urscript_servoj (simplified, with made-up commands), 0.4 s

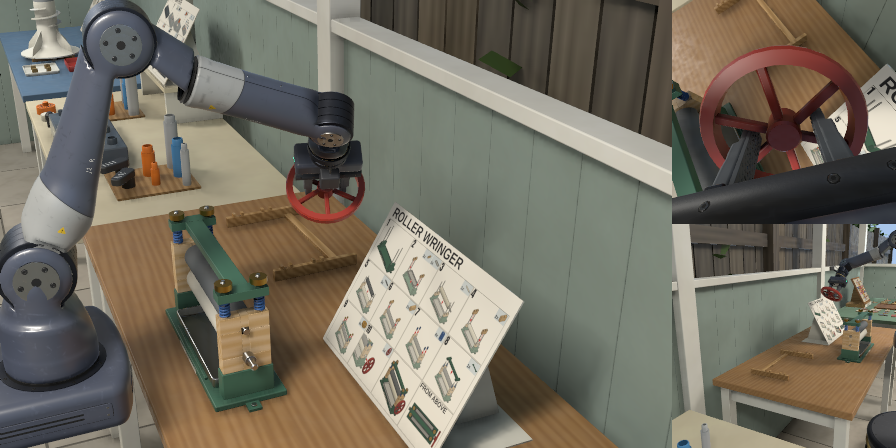R joints 7 30 81 44 68 83, 561 79 324, 20 62 -76, 96 -29 1, 49. Torso joints 532. Base. Camera 14 -1270 898, 35 84 -41, 92 -39 -1
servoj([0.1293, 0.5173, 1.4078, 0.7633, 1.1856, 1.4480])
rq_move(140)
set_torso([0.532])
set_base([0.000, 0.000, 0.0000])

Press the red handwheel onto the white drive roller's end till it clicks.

servoj([0.4221, 0.4679, 1.5855, 0.8973, 1.4237, 1.0704])
rq_move(232)
